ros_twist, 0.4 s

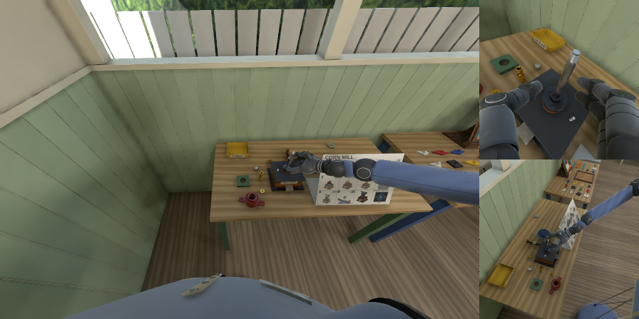R 765 -221 929, 59 55 -59, 75 -64 15, 62, tips 0 -43 176, 15 41 178, -15 42 178. Base. Camera 135 0 1615, 67 8 -74, 11 -99 -1

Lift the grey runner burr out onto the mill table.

twist: {linear: {x: -0.002, y: 0.012, z: -0.058}, angular: {x: 0.00, y: 0.00, z: 0.02}}
gripper: {position: 0.062}
thumb: {thumb_x: 0.000, thumb_y: 0.000, thumb_z: 0.000}
index: {index_x: 0.000, index_y: 0.000, index_z: 0.000}
middle: {middle_x: 0.000, middle_y: 0.000, middle_z: 0.000}
cmd_vel: {linear: {x: 0.000, y: 0.000}, angular: {z: 0.000}}
